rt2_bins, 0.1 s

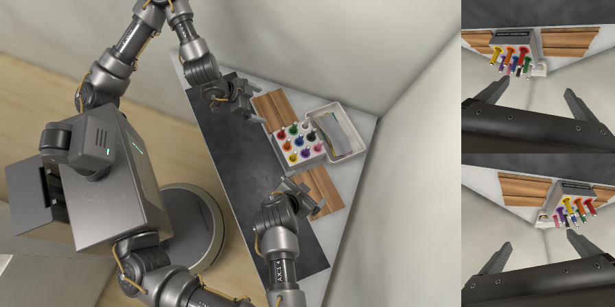R 561 -203 1053, 65 26 -71, -37 93 0, 110. L 549 122 1038, 68 -21 -70, 30 95 1, 110. Base. Camera 308 -351 1969, 8 35 -93, 93 -37 -6

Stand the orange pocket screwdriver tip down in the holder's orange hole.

0 128 128 128 128 128 128 0 127 137 132 128 128 128 0 128 128 128
